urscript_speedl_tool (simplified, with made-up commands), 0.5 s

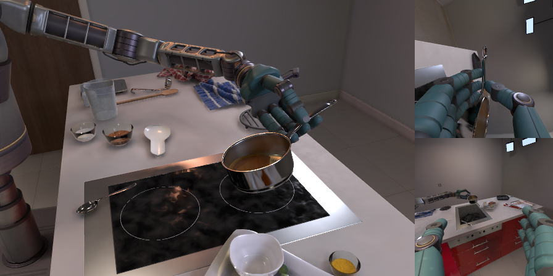R -849 254 599, 99 13 -7, -8 7 -99, 202, tips 0 -119 232, 37 116 235, 0 116 235, -37 116 235. L 209 405 778, 41 13 -90, -21 -95 -23, 1, tips 0 15 230, 37 -12 232, 0 -14 234, -37 -22 235. Camera 633, -3 49 87, 100 6 0

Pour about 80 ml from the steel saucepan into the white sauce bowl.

right: speedl(in_tool([0.000, 0.000, -0.002, 0.00, 0.00, 0.00]), a=5)
right: rq_move(0)
right: set_thumb([0.000, 0.000, 0.000])
right: set_index([0.000, 0.000, 0.000])
right: set_middle([0.000, 0.000, 0.000])
right: set_ring([0.000, 0.000, 0.000])
left: speedl(in_tool([-0.033, 0.112, 0.181, 0.04, 0.03, 0.59]), a=5)
left: rq_move(255)
left: set_thumb([0.000, 0.000, 0.000])
left: set_index([0.000, 0.000, 0.000])
left: set_middle([0.000, 0.000, 0.000])
left: set_ring([0.000, 0.000, 0.000])
